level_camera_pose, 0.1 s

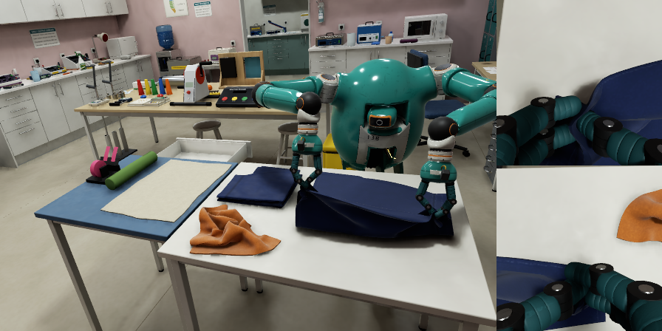R 123 490 907, -12 94 -32, -94 0 34, 0, tips 0 -1 143, 12 -3 144, -12 11 145. L 475 576 826, -13 94 -31, -94 -2 33, 0, tips 0 6 142, 12 -7 144, -12 -7 144. Base. Camera 1476, -4 41 91, 99 10 0
R531622477488594468406500534000t500500500i500500500m500500500 L619644457487594469406498533000t500500500i500500500m500500500 B500500500

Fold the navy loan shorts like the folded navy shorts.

R531622477488594468406499534000t500526481i500482488m500477489 Lt500477485i500519490m500520489 B456525486
